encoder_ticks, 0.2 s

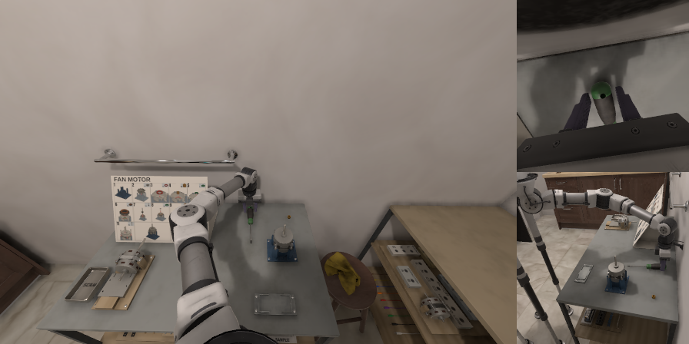R joints -21 82 100 62 92 77 148, 866 -123 26, 0 -1 -100, -18 -98 1, 43. Torso joints 666. Base. Camera 255 -20 713, 79 -19 -58, -23 -97 0
1814,2977,3181,2756,3100,2929,3728,43,666,0,0,2048

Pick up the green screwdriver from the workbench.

1820,2972,3188,2748,3107,2923,3727,10,666,0,0,2048
